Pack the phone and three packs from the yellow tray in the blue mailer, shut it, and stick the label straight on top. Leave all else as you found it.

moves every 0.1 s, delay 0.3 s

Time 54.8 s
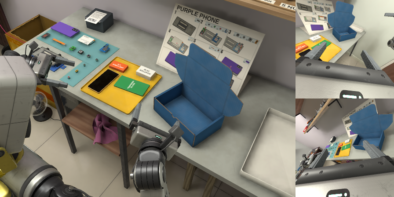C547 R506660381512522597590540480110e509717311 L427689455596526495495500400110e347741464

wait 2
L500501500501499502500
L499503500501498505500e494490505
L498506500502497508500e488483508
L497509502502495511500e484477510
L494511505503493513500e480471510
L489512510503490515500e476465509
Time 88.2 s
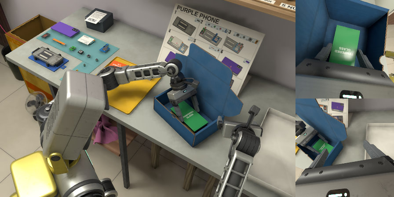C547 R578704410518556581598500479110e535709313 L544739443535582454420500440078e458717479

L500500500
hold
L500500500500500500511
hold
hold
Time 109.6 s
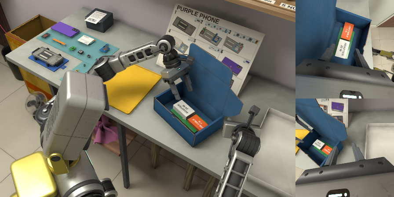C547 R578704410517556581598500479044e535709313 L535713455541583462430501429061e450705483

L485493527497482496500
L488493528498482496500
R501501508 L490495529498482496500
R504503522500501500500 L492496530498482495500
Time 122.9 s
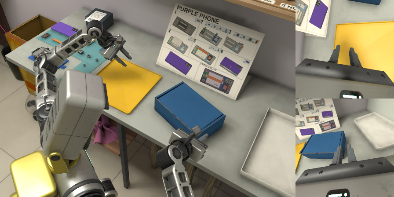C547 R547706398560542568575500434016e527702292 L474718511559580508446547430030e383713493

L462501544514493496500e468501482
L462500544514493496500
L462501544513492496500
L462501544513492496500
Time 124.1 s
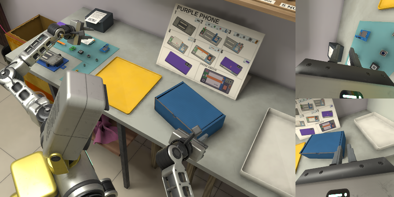C547 R547706398560542568575500434016e527702292 L425718569557545568478589460030e355714475

L493510541507496498500
L503511533
L507509522501499500500
L507505511
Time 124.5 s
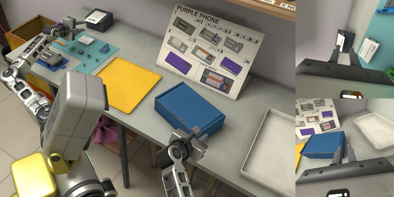C547 R547706398560542568575500434016e527702292 L416721588553532579485595472030e359716479

hold
hold
hold
hold
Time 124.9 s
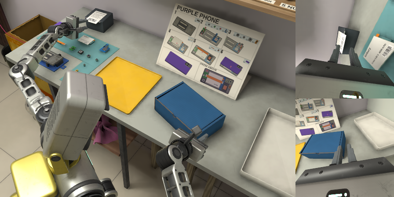C547 R547706398560542568575500434016e527702292 L418723594552531579485595473030e364716483

L504501509
L507501519500499500500
L509501521
L508501517
L506501513
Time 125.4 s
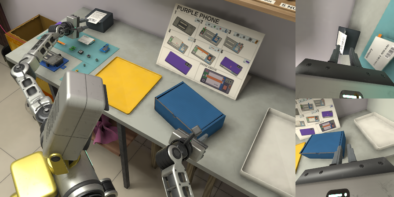C547 R547706398560542568575500434016e527702292 L420724598552531580485595473030e369716486

L505501510
hold
L501500502
hold
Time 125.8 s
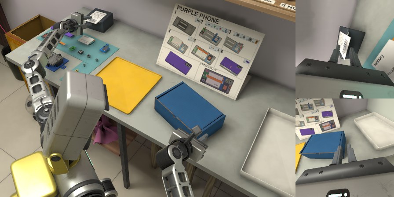C547 R547706398560542568575500434016e527702292 L422724604552531580485595472030e377716491

L500500500
L500500500500500500470
hold
L500500500
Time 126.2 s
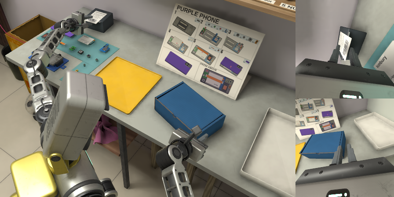C547 R547706398560542568575500434016e527702292 L423724604552531580486595473030e377716491

hold
hold
hold
L497494494
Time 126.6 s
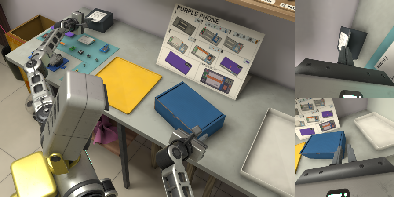C547 R547706398560542568575500434016e527702292 L423723604552530580486595473000e377716491

L494484488
L489475479
L487474473
L489476464e469505480
Re501502500 L495478457499501500500e470507477
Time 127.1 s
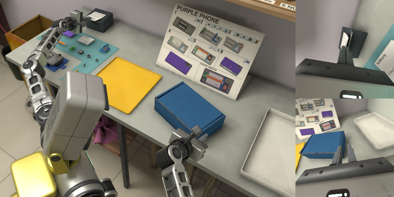C547 R547706398560542568575500434016e527702292 L420717600552531580486595473000e372716488

L510486455499503501500e476505481
L525493456498504501500e483501485
L534498457498504502500e489499490
L536497457498504502500e493499493
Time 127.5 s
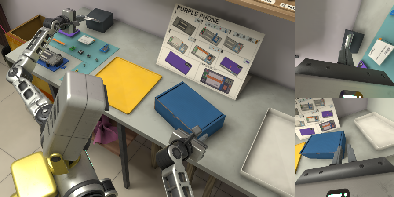C547 R547706398560542568575500434016e527702292 L419708582553531579485595472000e359718479

L536497457498504502500e497501496
L535497458498504501500
L535498458497504501500
L535498458497504501500
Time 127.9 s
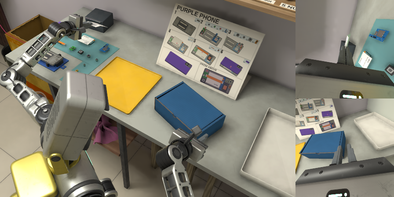C547 R547706398560542568575500434016e527702292 L433707564556535575480594471000e356718476

L535497458498504502500
L535497458498504502500
L535497458498504501500
L535497458498504501500
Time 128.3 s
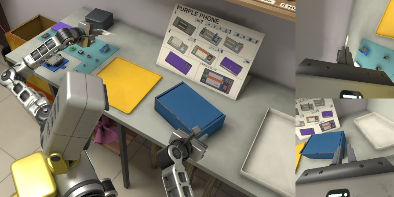C547 R547706398560542568575500434016e527702292 L448706545559539571477592469000e357716477

L535497458498504502500
L535497458498504502500
L535497458498504502500
L535497458498504501500
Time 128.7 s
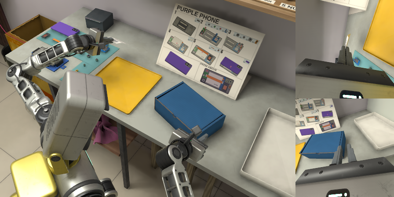C547 R547706398560542568575500434016e527702292 L462704527562542567473591468000e365715484

L535497458498504501500
L534497458498504502500e546491517
L534497457498504502500e549488514
L534497457498503501500e553486510
